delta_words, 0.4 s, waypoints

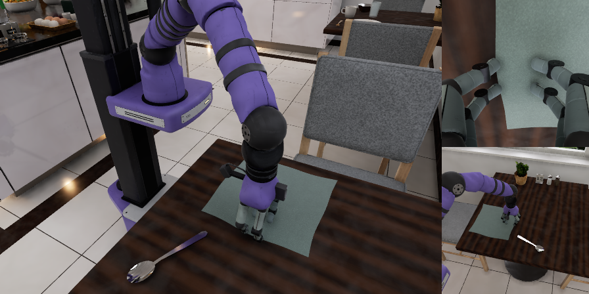R 70 522 426, 1 100 0, 49 0 87, 37, tips 18 -26 146, 18 27 146, -18 27 146, -18 -27 146. Camera 536, -1 59 81, 100 2 0

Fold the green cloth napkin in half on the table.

R left 1 down 4 near 1 cw 1 close 11t500508500i500496500m500494500r500506501
